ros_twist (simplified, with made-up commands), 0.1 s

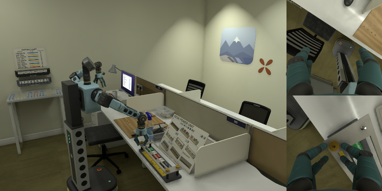R 226 -568 839, 1 4 -100, 74 -67 -2, 32, tips 18 -24 131, 19 24 131, -19 23 131, -19 -23 131. L 309 322 1127, 0 1 -100, 34 -94 -1, 112, tips 19 66 131, 19 -66 131, -19 -66 131, -19 66 131. Base. Camera -634 -1800 1672, 56 78 -28, 81 -59 -2

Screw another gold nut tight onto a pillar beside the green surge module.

right_twist: {linear: {x: 0.039, y: -0.003, z: -0.002}, angular: {x: 0.01, y: 0.00, z: 2.15}}
right_gripper: {position: 0.031}
right_thumb: {thumb_x: 0.000, thumb_y: 0.000, thumb_z: 0.000}
right_index: {index_x: 0.000, index_y: 0.000, index_z: 0.000}
right_middle: {middle_x: 0.000, middle_y: 0.000, middle_z: 0.000}
right_ring: {ring_x: 0.000, ring_y: 0.000, ring_z: 0.000}
left_twist: {linear: {x: 0.000, y: 0.000, z: 0.000}, angular: {x: 0.00, y: 0.00, z: 0.00}}
left_gripper: {position: 0.112}
left_thumb: {thumb_x: 0.000, thumb_y: 0.000, thumb_z: 0.000}
left_index: {index_x: 0.000, index_y: 0.000, index_z: 0.000}
left_middle: {middle_x: 0.000, middle_y: 0.000, middle_z: 0.000}
left_ring: {ring_x: 0.000, ring_y: 0.000, ring_z: 0.000}
cmd_vel: {linear: {x: 0.000, y: 0.000}, angular: {z: 0.00}}
